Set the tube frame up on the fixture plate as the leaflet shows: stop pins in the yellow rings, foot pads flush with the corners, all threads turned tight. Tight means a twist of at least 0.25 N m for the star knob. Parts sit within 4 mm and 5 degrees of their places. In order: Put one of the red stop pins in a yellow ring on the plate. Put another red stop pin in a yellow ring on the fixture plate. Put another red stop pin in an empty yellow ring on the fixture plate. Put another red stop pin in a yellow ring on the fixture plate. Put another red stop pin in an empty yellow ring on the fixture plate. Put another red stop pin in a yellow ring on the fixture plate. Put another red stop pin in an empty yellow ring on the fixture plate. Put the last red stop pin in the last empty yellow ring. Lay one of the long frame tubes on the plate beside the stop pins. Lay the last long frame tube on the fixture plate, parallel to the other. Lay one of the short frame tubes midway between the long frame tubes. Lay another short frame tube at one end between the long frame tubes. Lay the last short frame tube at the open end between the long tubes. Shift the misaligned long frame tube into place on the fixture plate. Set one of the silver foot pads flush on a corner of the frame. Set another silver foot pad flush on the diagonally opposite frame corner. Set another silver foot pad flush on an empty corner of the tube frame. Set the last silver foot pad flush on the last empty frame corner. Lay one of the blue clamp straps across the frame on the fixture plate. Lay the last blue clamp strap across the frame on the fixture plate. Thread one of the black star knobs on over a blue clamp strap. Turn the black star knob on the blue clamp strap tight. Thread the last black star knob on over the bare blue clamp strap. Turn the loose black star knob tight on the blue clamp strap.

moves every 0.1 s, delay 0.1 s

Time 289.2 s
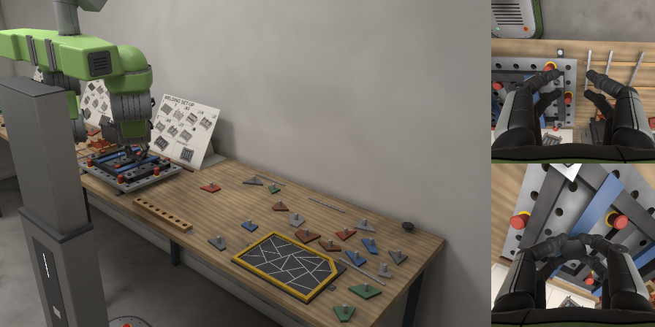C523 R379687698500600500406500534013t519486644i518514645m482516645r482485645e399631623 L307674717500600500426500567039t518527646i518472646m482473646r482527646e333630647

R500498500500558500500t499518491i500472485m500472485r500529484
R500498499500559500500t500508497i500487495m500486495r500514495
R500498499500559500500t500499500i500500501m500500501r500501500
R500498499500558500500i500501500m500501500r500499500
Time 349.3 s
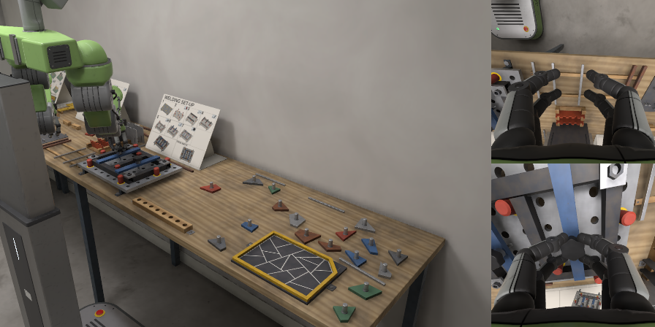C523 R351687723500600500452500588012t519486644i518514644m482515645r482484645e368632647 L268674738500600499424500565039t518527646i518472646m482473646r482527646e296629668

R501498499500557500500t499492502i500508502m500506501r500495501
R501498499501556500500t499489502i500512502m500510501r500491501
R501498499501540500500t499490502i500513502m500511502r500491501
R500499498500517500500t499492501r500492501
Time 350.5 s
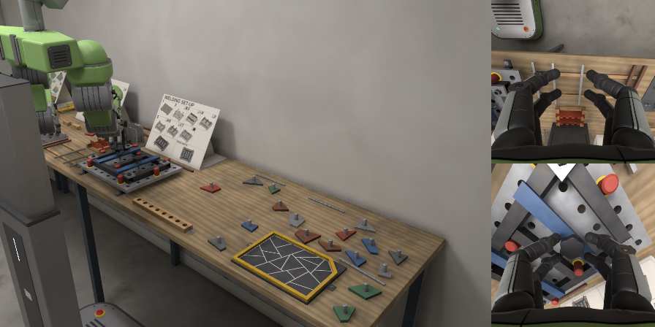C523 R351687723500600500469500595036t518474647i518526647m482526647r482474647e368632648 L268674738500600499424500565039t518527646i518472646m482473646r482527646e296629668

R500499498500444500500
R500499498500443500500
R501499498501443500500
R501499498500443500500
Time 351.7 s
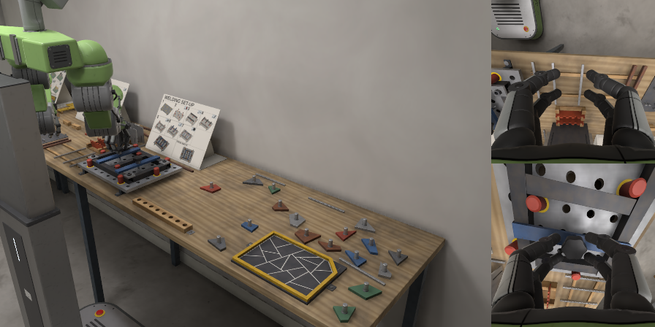C523 R351687723500600500471500404036t518474647i518526647m482526647r482474647e368628647 L268674738500600499424500565039t518527646i518472646m482473646r482527646e296629668

R500499498500443500500
R500499498500443500500
R500498499501444500500
R501500498500443500500
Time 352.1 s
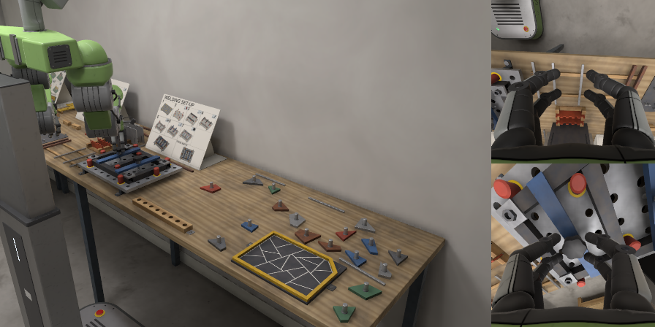C523 R351687723500600500552500414036t518474647i518526647m482526647r482474647e368626647 L268674738500600499424500565039t518527646i518472646m482473646r482527646e296629668

R500499498500443500500
R500499498501443500500
R500499498501444500500t500501500i500498500m500498500r500502500
R501499498500444499500t500507500i500493500m500493500r500507500
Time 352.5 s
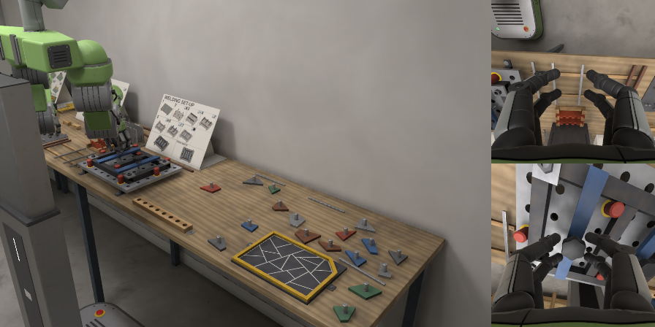C523 R351687723500600500598500482036t518474647i518526647m482525647r482475647e368624647 L268674738500600499424500565039t518527646i518472646m482473646r482527646e296629668

R500498498500444499500t500512500i500488500m500488500r500512500
R500498499500460500500t500502499i500497499m500497499r500503499e500488502 Le499501501
R500500499500483500500t500508497i500487495m500486495r500514495
Rt500516492i500475488m500474487r500527487
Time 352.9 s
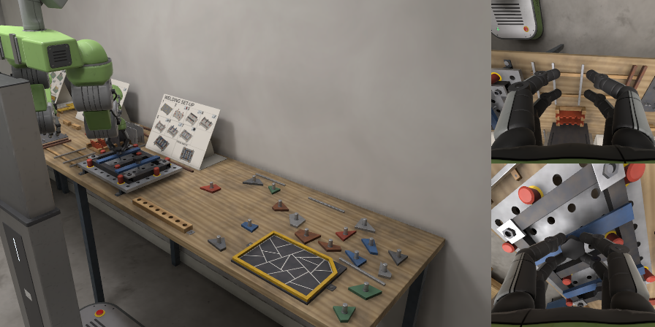C523 R351687723500600500592500538019t518482646i518517646m482518646r482481646e367620647 L268674738500600499424500565039t518527646i518472646m482473646r482527646e296629668

Rt500521491i500471486m500470485r500532484
R501498499500517501500t500515493i500479490m500475488r500526488
R500498499501540501500t500514494i500480491m500476489
R500498499501553500500
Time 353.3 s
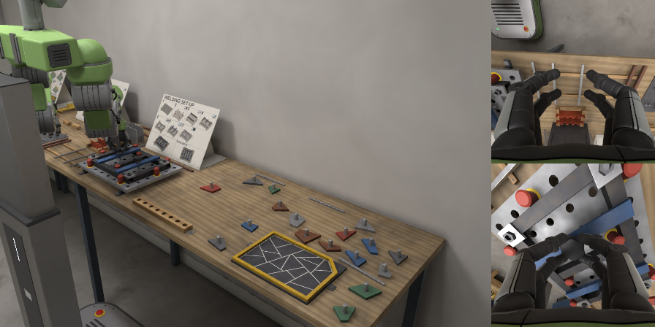C523 R351687723500600500599500512013t519485645i518514644m482516645r482483646e368621647 L268674738500600499424500565039t518527646i518472646m482473646r482527646e296629668

R500498499500556500500t499515493i500478489m500474487r500527487
R500498499500557500500t499518491i500474486m500471484r500531484
R500498499500557500500t499520490i500471484m500468482r500534481
R500498499500557500500m500467482
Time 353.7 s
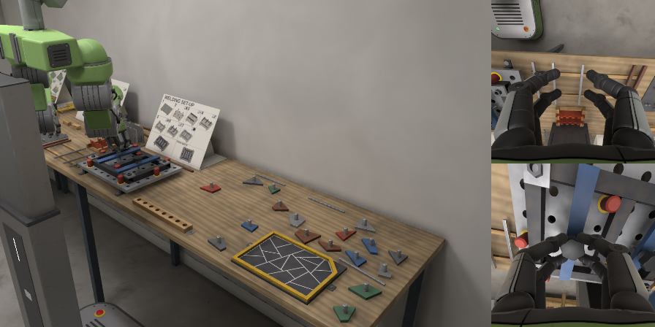C523 R351687723500600500575500434012t519485645i518514645m482516645r482484646e368624647 L268674738500600499424500565039t518527646i518472646m482473646r482527646e296629668

R500498499501557500500
R500498499501557500500
R500498500500557500500m500468482r500532482
R500498500500557500500
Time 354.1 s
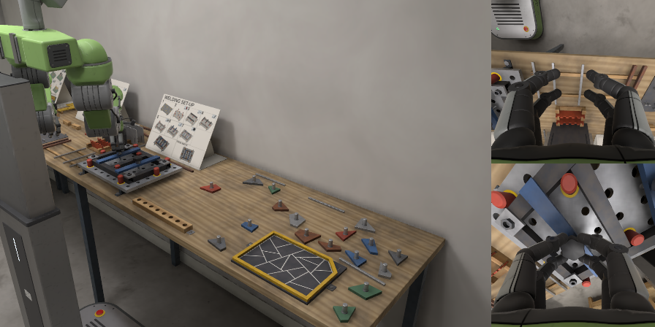C523 R351687723500600500501500400012t519486645i518514645m482516645r482484646e368627647 L268674738500600499424500565039t518527646i518472646m482473646r482527646e296629668

R500498500501557500500
R500498500501557500500
R500498500501557500500
R500498500500557500500
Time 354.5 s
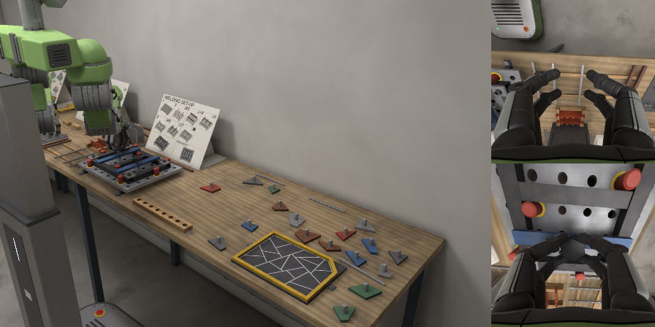C523 R351687723500600500425500433012t519486645i518514645m482516645r482484645e368629647 L268674738500600499424500565039t518527646i518472646m482473646r482527646e296629668

R501498500500557500500i500472484m500469483r500532483
R501498500501557500500
R501498500501557500500
R501498500500557500500
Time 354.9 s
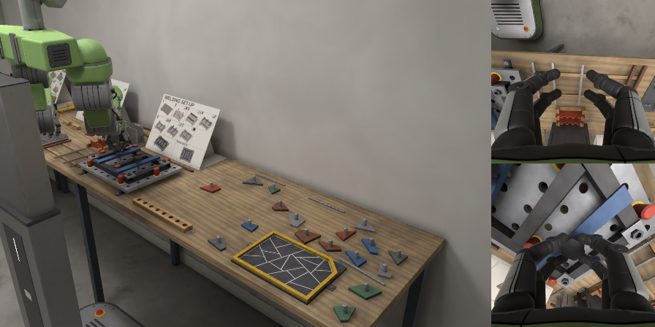C523 R351687723500600500401500512012t519486645i518514644m482516645r482484645e368630647 L268674738500600499424500565039t518527646i518472646m482473646r482527646e296629668

R501498500500557500500
R501498500501557500500
R501498500501556500500
R502498500500557500500t499515493i500477488m500474487r500527487
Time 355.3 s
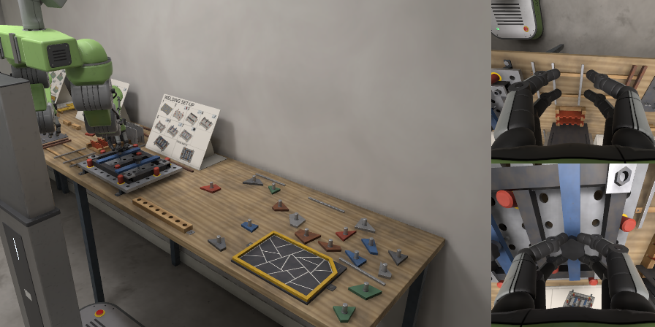C523 R351687723500600501443499582012t519486645i518513644m482516645r482484646e368631647 L268674738500600499424500565039t518527646i518472646m482473646r482527646e296629668

R502498500500557500500t499503498i500492496m500490495r500511495
R502498500500557500500t499492501i500508501m500506500r500495500
R501498499500556500500t499490502i500512502m500510501r500491501
R501498498500540500500t499490502i500514503m500511502r500491501
